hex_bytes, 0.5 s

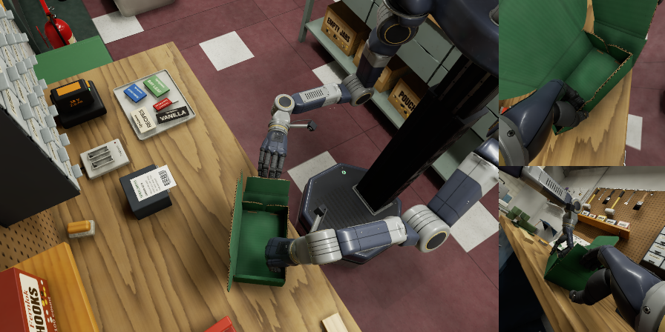R 119 941 464, -15 64 -76, -12 -77 -62, 60, tips 15 9 124, 21 84 125, 4 84 125, -13 85 122, -27 87 109. L 144 972 236, 23 97 -8, 92 -25 -31, 0, tips 14 -40 124, 19 -54 126, 4 -52 125, -11 -46 120, -27 -51 109. Base. Camera 1899, 4 88 47, 100 -5 0

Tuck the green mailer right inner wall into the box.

85F994A2B7838057FA5E7800800800800800800800800800800800800800800800800800800800800800FFF800800800800800800800800800800800800800800800800800800
